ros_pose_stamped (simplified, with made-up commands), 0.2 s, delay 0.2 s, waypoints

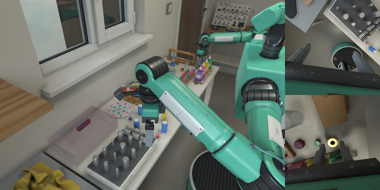R 396 -605 42, 1 2 -100, -31 -95 -2, 37. L 420 554 315, 1 2 -100, 35 -94 -1, 110. Base. Camera 255 1016 783, 31 -77 -56, -93 -38 0
right_pose: {position: {x: 0.3962, y: -0.6048, z: 0.0418}, orientation: {x: -0.987, y: 0.159, z: -0.002, w: 0.010}}
right_gripper: {position: 0.0374}
left_pose: {position: {x: 0.4197, y: 0.5543, z: 0.3148}, orientation: {x: -0.984, y: -0.176, z: -0.007, w: 0.007}}
left_gripper: {position: 0.1100}
base: {forward: 0.0000, left: 0.0000, turn_left: 0.000}

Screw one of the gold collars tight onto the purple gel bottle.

right_pose: {position: {x: 0.3963, y: -0.6043, z: 0.0230}, orientation: {x: -0.985, y: 0.171, z: 0.000, w: 0.008}}
left_pose: {position: {x: 0.4196, y: 0.5549, z: 0.3147}, orientation: {x: -0.984, y: -0.176, z: -0.007, w: 0.003}}
base: {forward: 0.0004, left: -0.0001, turn_left: 0.000}
